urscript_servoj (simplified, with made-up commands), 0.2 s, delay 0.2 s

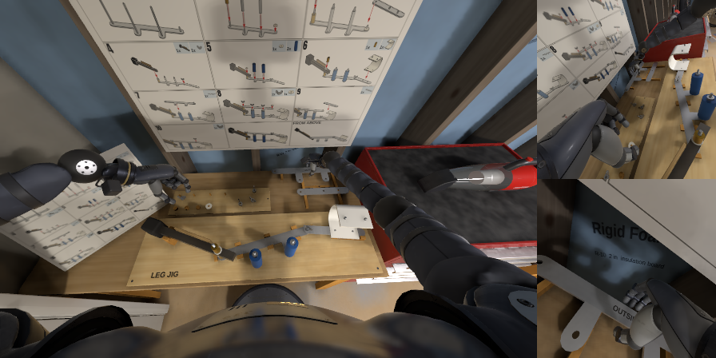R joints 46 21 -52 42 40 -33 21, 699 -239 12, 3 9 -100, 100 0 3, 45, tips 15 17 124, 21 77 125, 4 77 125, -12 78 122, -27 80 109. L joints 62 81 -77 117 104 -44 -16, 424 259 251, -15 -20 -97, -71 70 -3, 22, tips 15 -21 125, 15 -73 126, 6 -43 74, -10 -40 66, -22 -39 59. Torso joints 854. Base. Camera 124 -3 724, 59 -3 -81, -4 -100 0
right: servoj([0.8009, 0.3636, -0.9084, 0.7383, 0.7041, -0.5812, 0.3738])
right: rq_move(136)
right: set_thumb([0.015, 0.017, 0.124])
right: set_index([0.021, 0.077, 0.125])
right: set_middle([0.004, 0.077, 0.125])
right: set_ring([-0.012, 0.078, 0.122])
right: set_little([-0.027, 0.080, 0.109])
left: servoj([1.0899, 1.4139, -1.3458, 2.0471, 1.8166, -0.7608, -0.2755])
left: rq_move(196)
left: set_thumb([0.015, -0.021, 0.125])
left: set_index([0.015, -0.073, 0.126])
left: set_middle([0.006, -0.043, 0.074])
left: set_ring([-0.010, -0.040, 0.066])
left: set_little([-0.022, -0.039, 0.059])
set_torso([0.854])
set_base([0.000, 0.000, 0.0000])

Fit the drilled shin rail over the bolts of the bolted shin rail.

right: servoj([0.8000, 0.3652, -0.9085, 0.7413, 0.7011, -0.5825, 0.3770])
right: rq_move(160)
right: set_thumb([0.015, 0.022, 0.124])
right: set_index([0.021, 0.072, 0.125])
right: set_middle([0.004, 0.072, 0.125])
right: set_ring([-0.012, 0.073, 0.122])
right: set_little([-0.027, 0.077, 0.109])
left: rq_move(197)
left: set_thumb([0.015, -0.020, 0.125])
left: set_index([0.015, -0.072, 0.126])
left: set_little([-0.021, -0.039, 0.059])
set_base([0.000, 0.000, -0.0001])
